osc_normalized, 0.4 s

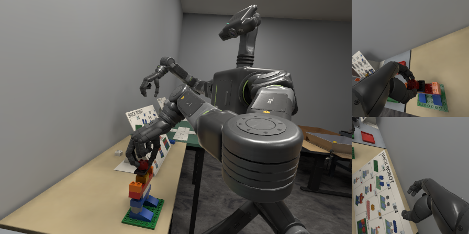R 367 -347 336, 0 0 -100, 90 43 0, 49, tips 15 14 125, 24 79 125, 6 78 125, -10 40 66, -21 39 59. L 370 185 164, 0 0 -100, -98 -20 0, 24, tips 15 -27 124, 24 -65 125, 6 -65 125, -10 -43 56, -22 -42 51. Base. Camera 362 688 390, -15 -98 -16, -99 13 10

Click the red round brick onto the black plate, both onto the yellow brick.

[0.000, 0.000, 0.000, 0.000, 0.000, 0.000, -0.03, 0.000, 0.000, 0.000, 0.000, 0.000, 0.000, 0.000, 0.000, 0.000, 0.000, 0.000, 0.000, 0.000, 0.000, 0.000, -0.006, -0.008, -0.042, 0.000, 0.000, 0.000, 0.82, 0.000, 0.000, 0.000, 0.000, 0.000, 0.000, 0.000, 0.000, 0.000, 0.000, 0.000, 0.000, 0.000, 0.000, 0.000, 0.000, 0.000, 0.000]
